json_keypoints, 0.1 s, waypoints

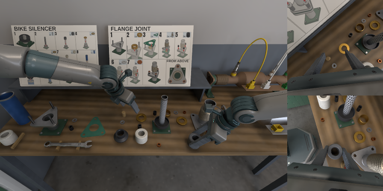R 502 -229 34, 18 36 -91, 90 -43 0, 56. L 661 68 82, 34 -24 -91, -58 -82 0, 80. Base. Head 0 40. Camera 141 -1 594, 77 0 -64, 0 -100 0
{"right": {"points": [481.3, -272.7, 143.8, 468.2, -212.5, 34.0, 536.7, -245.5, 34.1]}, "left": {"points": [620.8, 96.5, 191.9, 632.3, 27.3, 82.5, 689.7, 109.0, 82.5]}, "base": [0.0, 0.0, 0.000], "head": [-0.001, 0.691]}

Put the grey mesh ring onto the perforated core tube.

{"right": {"points": [480.6, -272.0, 144.1, 473.0, -214.5, 34.0, 532.0, -243.9, 34.3]}, "left": {"points": [620.6, 96.9, 192.1, 631.6, 27.7, 82.7, 689.2, 109.1, 82.5]}, "base": [0.5, 0.6, -0.001]}
